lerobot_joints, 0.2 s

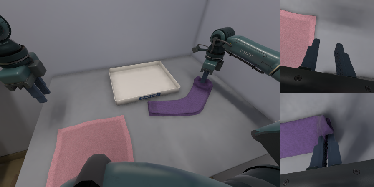R joints 66 67 -60 82 -102 96 -26, 476 -469 879, 0 -3 -100, 62 -79 3, 4. L joints 94 44 -81 99 95 -100 -37, 469 193 978, 1 -1 -100, 100 -5 1, 29. Torso joints 331. Base. Head -17 45. Camera 107 -24 1262, 68 -21 -70, -30 -96 0
{"right_j1.pos": 65.6, "right_j2.pos": 66.8, "right_j3.pos": -59.8, "right_j4.pos": 82.2, "right_j5.pos": -102.0, "right_j6.pos": 96.3, "right_j7.pos": -26.0, "right_grip.pos": 4, "left_j1.pos": 94.1, "left_j2.pos": 43.5, "left_j3.pos": -81.1, "left_j4.pos": 99.1, "left_j5.pos": 94.8, "left_j6.pos": -100.4, "left_j7.pos": -36.6, "left_grip.pos": 26, "t1.pos": 331.5, "forward.pos": 0.0, "left.pos": 0.0, "turn_left.pos": 0.0, "pan.pos": -17.2, "tilt.pos": 44.7}

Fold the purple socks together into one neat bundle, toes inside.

{"right_j1.pos": 64.7, "right_j2.pos": 70.4, "right_j3.pos": -59.7, "right_j4.pos": 97.3, "right_j5.pos": -105.6, "right_j6.pos": 96.9, "right_j7.pos": -9.0, "right_grip.pos": 1, "left_j1.pos": 94.1, "left_j2.pos": 43.5, "left_j3.pos": -81.1, "left_j4.pos": 99.1, "left_j5.pos": 94.8, "left_j6.pos": -100.4, "left_j7.pos": -36.6, "left_grip.pos": 26, "t1.pos": 331.5, "forward.pos": -0.1, "left.pos": 0.0, "turn_left.pos": 0.0, "pan.pos": -17.3, "tilt.pos": 44.6}
